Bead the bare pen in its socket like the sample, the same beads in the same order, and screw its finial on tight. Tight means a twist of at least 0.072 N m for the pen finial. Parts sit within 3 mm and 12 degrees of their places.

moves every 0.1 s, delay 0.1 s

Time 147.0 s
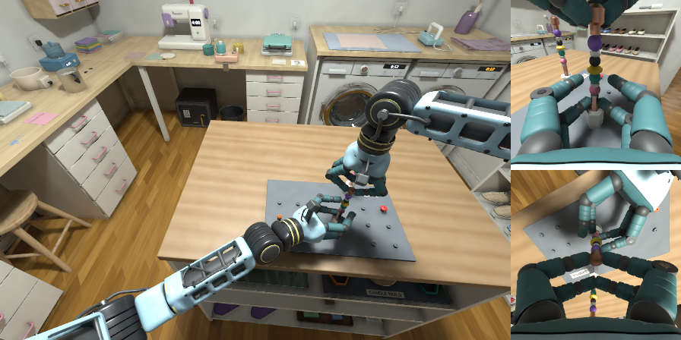C546 R555602333500600500411500546009t519488608i519513608m481504607r481495607e606539276 L553619329590511542542500409032t519524631i519476631m481487629r481509628e437616266

R499497499500499500500t500509494i500486488m500488489r500512489
R498497499500497500500t500503498i500495497m500495497r500505497
R498497499500494500500t500499500i500501500m500501500r500499500
R497498499500489500500t500497500i500503500m500503500r500497500
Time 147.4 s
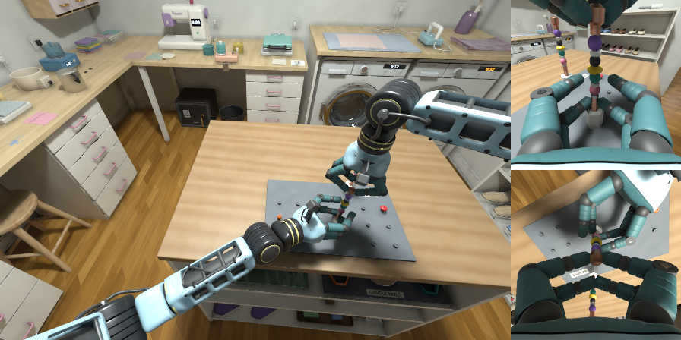C546 R555601333500600500410500543012t519487609i519515609m481505608r481494608e606539276 L553619329590511542542500409032t519524631i519476631m481487629r481509628e437616266

R496498500500480500500t500495499i500505499m500505499r500495499
R494499500500469500500t500493499i500507499m500511500r500490500
R492500500500454500500t500494500i500505500m500511501r500490501e494499506
R490500499500441500500t500499501i500500501
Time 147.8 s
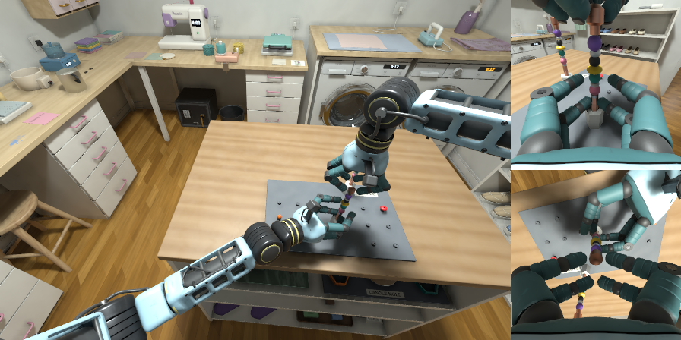C546 R554601334500600500401500513025t519480608i519521608m481514608r481485608e605539277 L553619329590511542542500409032t519524631i519476631m481487629r481509628e437616266

R489499497500432500500r500496501
R488499495500428500500
R489499493500427500500
R490500491500427500500m500501500
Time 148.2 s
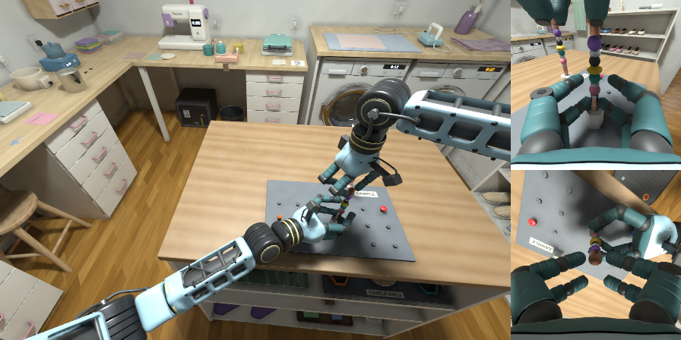C546 R551601333500600500415499448022t519481609i519519609m481518609r481482609e604540278 L553619329590511542542500409032t519524631i519476631m481487629r481509628e437616266

R493500489501428500500
R495500488501428500500e502501498
R497499487500427500500
R499499487500427500500
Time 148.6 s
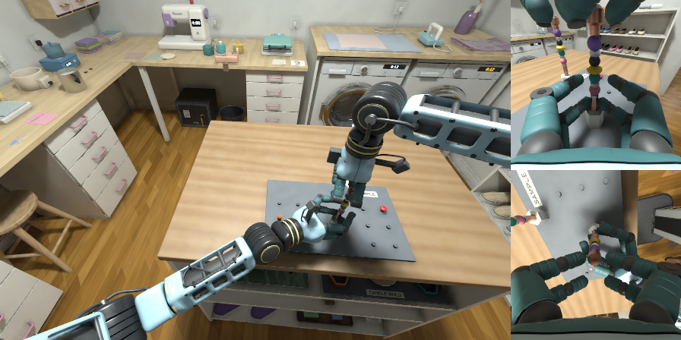C546 R548601329500600500491500400021t519481609i519519609m481519609r481482609e605541278 L553619329590511542542500409032t519524631i519476631m481487629r481509628e437616266

R502499488500427500500
R504499489500427500500
R506499490500427500500
R508499491500427500500e507502493
